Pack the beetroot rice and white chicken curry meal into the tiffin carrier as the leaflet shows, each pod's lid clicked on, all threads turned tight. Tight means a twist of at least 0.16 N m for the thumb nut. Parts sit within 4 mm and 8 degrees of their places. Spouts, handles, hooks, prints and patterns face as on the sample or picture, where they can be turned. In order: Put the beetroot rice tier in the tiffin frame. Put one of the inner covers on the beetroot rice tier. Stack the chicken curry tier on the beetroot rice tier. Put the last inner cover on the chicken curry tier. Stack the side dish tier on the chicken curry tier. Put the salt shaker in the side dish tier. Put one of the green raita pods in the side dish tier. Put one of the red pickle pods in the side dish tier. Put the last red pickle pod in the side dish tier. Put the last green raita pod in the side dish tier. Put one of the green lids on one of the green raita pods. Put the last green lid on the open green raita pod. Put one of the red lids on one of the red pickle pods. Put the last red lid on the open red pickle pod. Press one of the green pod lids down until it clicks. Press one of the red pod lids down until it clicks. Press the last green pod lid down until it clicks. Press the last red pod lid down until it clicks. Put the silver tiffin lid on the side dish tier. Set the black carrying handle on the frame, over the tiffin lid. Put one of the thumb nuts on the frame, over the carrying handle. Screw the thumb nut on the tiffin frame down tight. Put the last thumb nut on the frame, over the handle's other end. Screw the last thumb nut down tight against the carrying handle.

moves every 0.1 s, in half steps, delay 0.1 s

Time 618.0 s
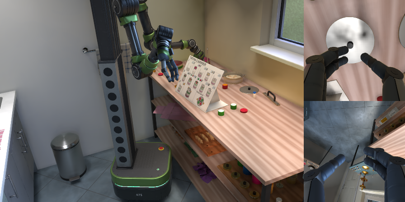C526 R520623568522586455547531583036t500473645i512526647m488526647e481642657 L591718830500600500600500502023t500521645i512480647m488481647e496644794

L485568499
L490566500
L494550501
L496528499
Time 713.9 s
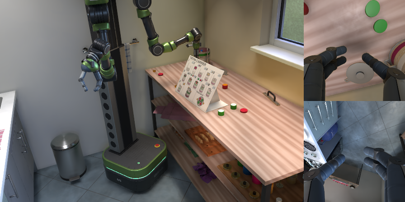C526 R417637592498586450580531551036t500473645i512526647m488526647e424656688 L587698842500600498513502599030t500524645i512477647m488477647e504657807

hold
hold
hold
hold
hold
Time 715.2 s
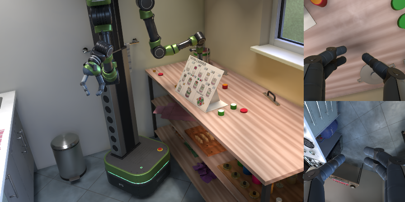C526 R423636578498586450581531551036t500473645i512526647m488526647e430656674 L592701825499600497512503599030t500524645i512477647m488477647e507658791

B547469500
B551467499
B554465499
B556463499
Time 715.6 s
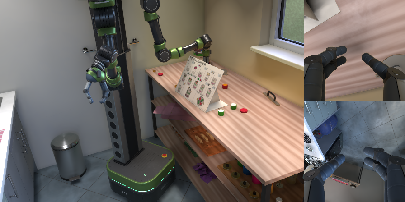C526 R432636552498586450581531550036t500473645i512526647m488526647e438656651 L602701799499600497513503599030t500524645i512477647m488477647e515658768

B558462499
B560461499
B561460499
B560460499
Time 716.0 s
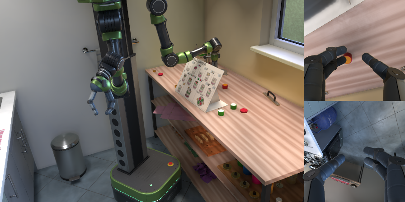C526 R443637523498586450581531550036t500473645i512526647m488526647e449656623 L613701770499600498513502599030t500524645i512477647m488477647e526658740

B559462499
B558463500
B556464500
B553465499
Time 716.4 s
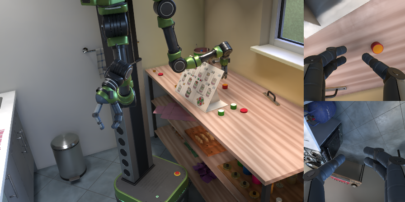C526 R453637494498587450581531550036t500473645i512526647m488526647e460656594 L624701741499600498513502599030t500524645i512477647m488477647e537658711

B549467499
B546470499
B541473499
B536476499
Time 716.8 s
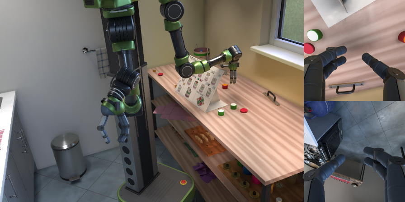C526 R461637470498587450581531550036t500473645i512526647m488526647e468656570 L633701716499600498513502599030t500524645i512477647m488477647e546658686

B531480500
B526484500
B520487500
B513491500
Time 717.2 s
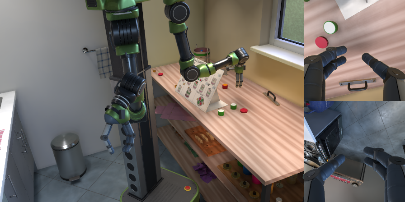C526 R467637456498587450581531550036t500473645i512526647m488526647e474656554 L638701702499600498513502599030t500524645i512477647m488477647e552658671

B507495500
hold
hold
hold
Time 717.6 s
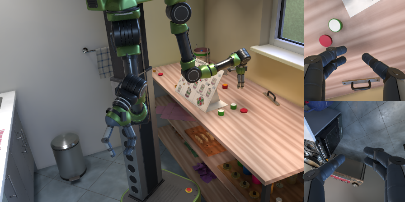C526 R467637453498587450581531550036t500473645i512526647m488526647e476656550 L639701699499600498513502599030t500524645i512477647m488477647e553658666

hold
hold
hold
hold
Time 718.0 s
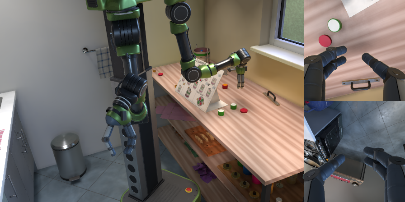C526 R468637453498586450581531550036t500473645i512526647m488526647e476656550 L639701699499600498513502599030t500524645i512477647m488477647e554658666

hold
hold
hold
hold
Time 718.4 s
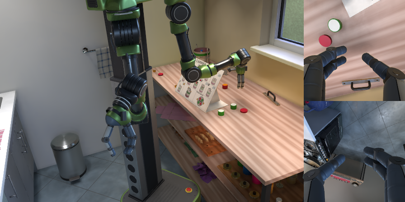C526 R468637453498586450581531550036t500473645i512526647m488526647e476656550 L639701699499600498513502599030t500524645i512477647m488477647e554658666

hold
L521482500500498494500
L545464500501496489500
L572440501503492482500
L589426499503490476500
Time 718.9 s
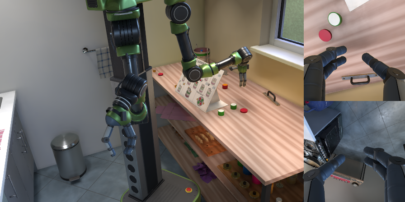C526 R468637453498586450581531550036t500473645i512526647m488526647e476656550 L644697699503600498512501599030t500524645i512477647m488477647e556657667

L596422488503488473500
L587430477500486473500
L545474463498482483500
L497522454496480493500
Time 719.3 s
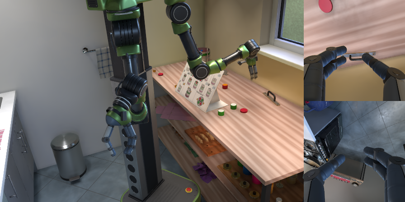C526 R468637453498586450581531550036t500473645i512526647m488526647e476656550 L659686697517599500505499600030t500524645i512477647m488477647e567655667

L451564456495482504500
L423582464496486511500
L407590470496490517500
L401590475497492518500
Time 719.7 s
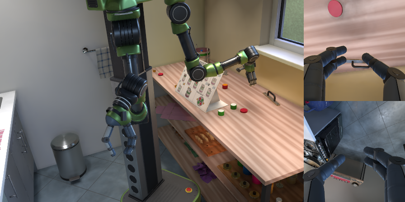C526 R468637453498586450581531550036t500473645i512526647m488526647e476656550 L653696689516599500493501600030t500524645i512477647m488477647e562656665

L397586479499492520500
L396580482500492518500
L406566484499494517500
L423552491499496514500
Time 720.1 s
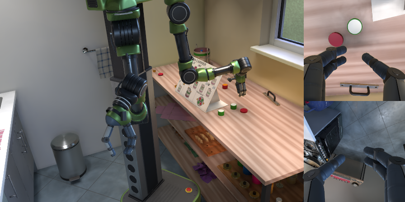C526 R468637453498586450581531550036t500473645i512526647m488526647e476656550 L634711685505600500488500599030t500524645i512477647m488477647e549659664

L452530494
L477514498
hold
hold
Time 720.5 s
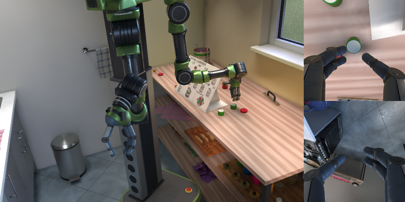C526 R467637453498586450581531550036t500473645i512526647m488526647e476656550 L626716684500600500487500599030t500524645i512477647m488477647e542659663

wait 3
L500500503
hold
L500500503
hold
hold
L498514501t500509500i500492500m500491500
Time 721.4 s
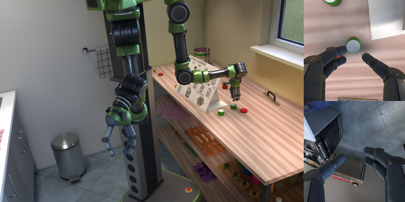C526 R468637453498586450581531550036t500473645i512526647m488526647e476656550 L626716684500600500487500599030t500524645i512477647m488477647e542659663

L497530500t500510500i500491500
L497550500m500492500
L497558500
L497550500
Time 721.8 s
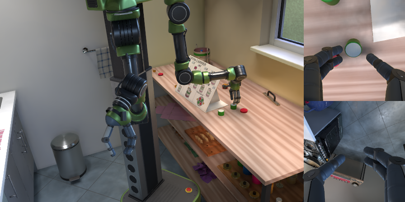C526 R468637453498587450581531550036t500473645i512526647m488526647e476656550 L626722684500600500487500599047t500533645i512469647m488469647e543659663

L498534501
hold
hold
L498500501
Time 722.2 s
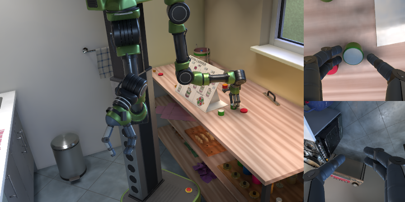C526 R468637453498586450581531550036t500473645i512526647m488526647e476656550 L626728684500600500487500599049t500534645i512468647m488468647e543659663

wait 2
Lt500495500i500505500m500505500
L498500501500502500500
Li500505500m500505500
Lt500495500i500505500m500505500
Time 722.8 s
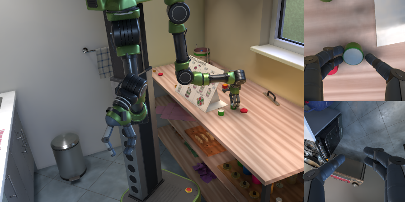C526 R468637453498586450581531550036t500473645i512526647m488526647e476656550 L626729684500600500488500599041t500530645i512472647m488472647e543659663

L500498500t500495500i500505500m500505500
Li500505500m500505500
Lt500499500i500501500m500501500
Lt500493498i500506498m500505498
Lt500487496i500510497m500510497
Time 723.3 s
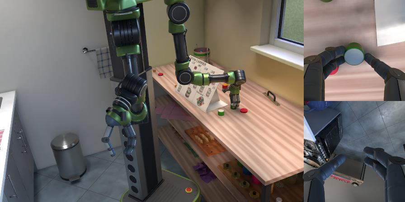C526 R468637453498586450581531550036t500473645i512526647m488526647e476656550 L626728684500600500488500599036t500527646i512475647m488475647e543659663

L498498501t500483494i500513496m500513496
L498490501
L503478503i500513496m500513496
L515460505500502500500i500514496
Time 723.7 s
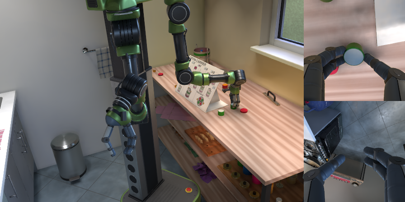C526 R468637453498586450581531550036t500473645i512526647m488526647e476656550 L626728684500600500488500599033t500525645i512475647m488476647e543659663

L532446509500506500500
L559440515500512500500
L584440523500518500500
L606446530500522500500
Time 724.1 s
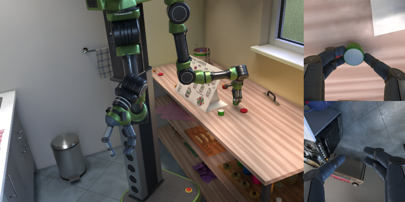C526 R467637453498586450581531550036t500473645i512526647m488526647e476656550 L631720685500600500491500600033t500525645i512475647m488476646e547659664

L615448538500524500500
L616450547500524500500
L611450557502524499500
L597448572502524499500
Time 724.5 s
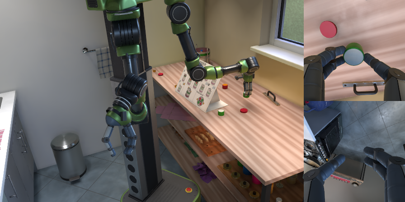C526 R468637453498587450581531550036t500473645i512526647m488526647e476656550 L651710691499600500505500600033t500525645i512475647m488476646e565655666

L578446586500524497500
L546446601499524498500
L511450610499524498500
L471458613502524499500
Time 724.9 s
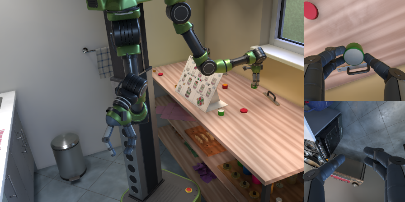C526 R468637453498586450581531550036t500473645i512526647m488526647e476656550 L666701705500600500520500598033t500525645i512475647m488476646e578650671

L440466611502524499500
L417474602502524499500
L404480594502524499500
L398492584500524500500
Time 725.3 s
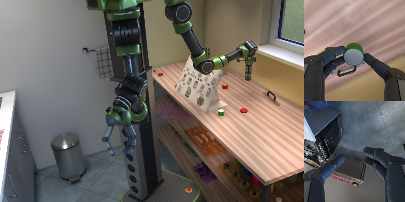C526 R468637454498586450581531550036t500473645i512526647m488526647e476656550 L659695725500600500535500594033t500525645i512475647m488476646e573651677

L399502575500524500500
L417508560500520500500
L441510541502514499500
L467508523
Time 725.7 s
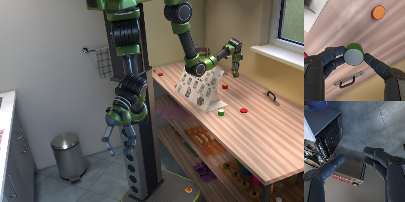C526 R468637453498586450581531550036t500473645i512526647m488526647e476656550 L641695739500600500548500588033t500525645i512475647m488476646e561655678

hold
hold
L497498500
hold
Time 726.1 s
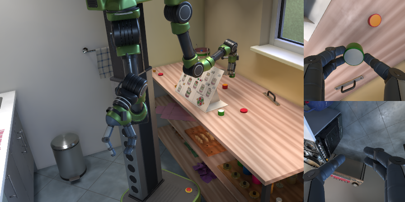C526 R468637453498586450581531550036t500473645i512526647m488526647e476656550 L637696742501600500551500586033t500525645i512475647m488476646e559656678

L497498500
B496502500
B490507500
B483512500
B476516501
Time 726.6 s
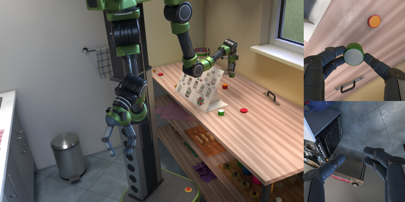C526 R467637454498587450581531550036t500473645i512526647m488526647e475656552 L637696743500600501551499586033t500525645i512475647m488476646e558656680

B469521501
B463525501
B458529501
B453531502
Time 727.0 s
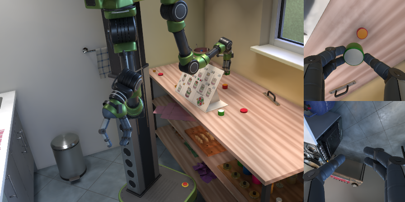C526 R462637470498587450581531550036t500473645i512526647m488526647e470656566 L631696758501600500550499586033t500525645i512475647m488476646e553656694

B449534502
B446536502
B444538501
B442539501
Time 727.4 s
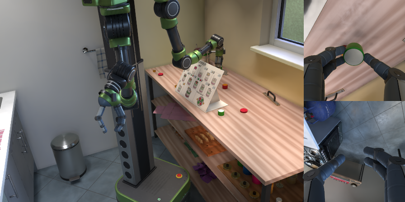C526 R454637494498587450581531550036t500473645i512526647m488526647e462656591 L622696784500600500550499587033t500525645i512475647m488476646e544656719

B441539502
B442539502
B443539502
B445537501
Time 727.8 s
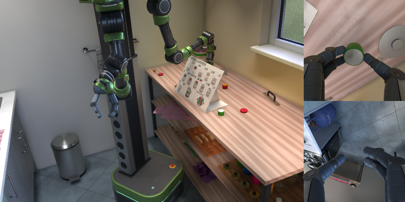C526 R445636523498586450580531551036t500473645i512526647m488526647e451656619 L610696814501600500550500587033t500525645i512475647m488476646e533656748

B448535501
B451533501
B455530502
B461526502
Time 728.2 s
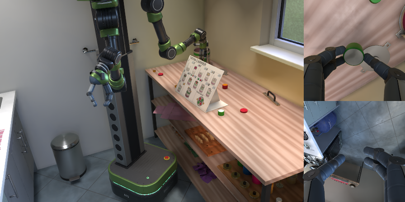C526 R436636549499586450580531551036t500473645i512526647m488526647e442656645 L601696840501600500549500587033t500525645i512475647m488476646e523656775

B467522501
B473519500
B479514500
B487509501
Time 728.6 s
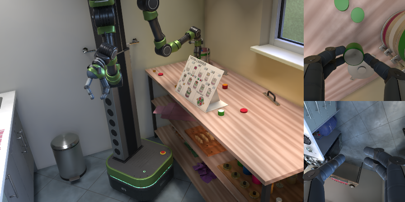C526 R430636567499586450580531551036t500473645i512526647m488526647e436656662 L594696858501600500549500587033t500525645i512475647m488476646e517656792

B494504501
hold
hold
hold
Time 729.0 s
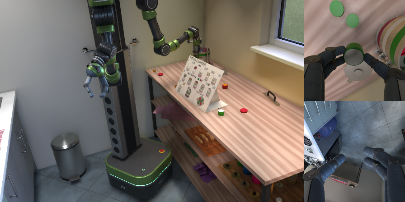C526 R429636571499586450580531551036t500473645i512526647m488526647e435656666 L592696862501600500549500587033t500525645i512475647m488476646e515656796

hold
hold
L503488513
L514474523
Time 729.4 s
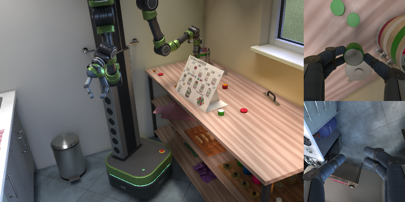C526 R429637570499586450580531551036t500473645i512526647m488526647e435656666 L592696862500600500549499587033t500525645i512475647m488476646e515656796

L530452542500498500500
L543438561
L554426580500496500500t500486496i500515495
L560428591500496500500
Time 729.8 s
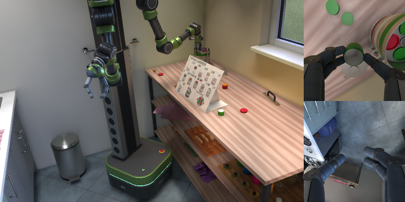C526 R429637570499586450580531552036t500473645i512526647m488526647e435656666 L597689868500600500548500588033t500525645i512475647m488476646e522653802

L564438598500496500500
L565458599500496500500
L561494592
L554532583502496499500
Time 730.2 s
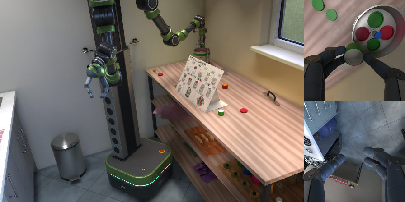C526 R429637570499586450580531551036t500473645i512526647m488526647e435656666 L609678885500600500546500589033t500526645i512476646m488476646e536642816

L540568560502496499500
L525586539
L511580519502498499500
L501558507
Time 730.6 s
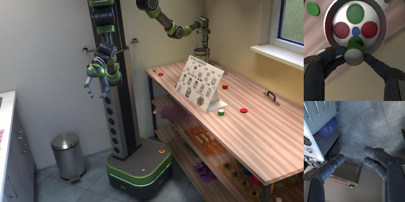C526 R429636570499586450580531551036t500473645i512526647m488526647e435656666 L617688897500600499544501590033t500526645i512476646m488476646e545632825

L498532501
hold
hold
hold
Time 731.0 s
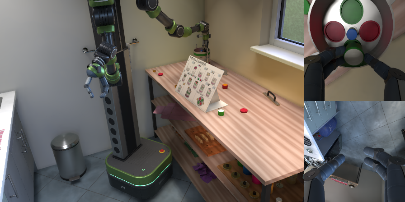C526 R429637570499586450580531551036t500473645i512526647m488526647e435656666 L618696899500600500544500590033t500526645i512476646m488476646e546631826

hold
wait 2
L495496497
hold
hold
